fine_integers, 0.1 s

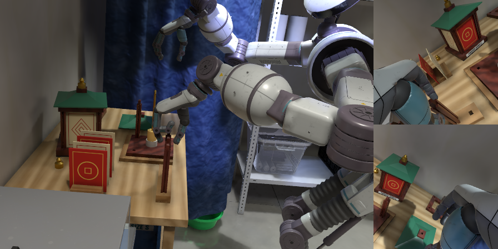R 730 44 1131, 0 0 -100, 95 32 0, 55, tips 21 20 153, 30 96 155, 6 96 155. L 564 471 957, 0 0 -100, -95 -33 0, 16, tips 21 -33 153, 23 -84 155, 9 -54 93. Base. Camera 232 1475 1410, 25 -90 -35, -95 -30 10
73042,4384,113081,-18283,-25519,63,5482,2131,2040,15342,3030,9571,15507,565,9554,15462,56417,47054,95661,25539,-18221,6,1596,2089,-3262,15332,2268,-8394,15458,873,-5403,9265,0,0,0

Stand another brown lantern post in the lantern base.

73046,4383,113068,-18283,-25518,63,5521,2151,2059,15343,3027,9575,15505,568,9557,15458,56424,47045,95682,25540,-18220,16,1063,2088,-3762,15332,2268,-7994,15458,870,-5413,9286,7,1,1
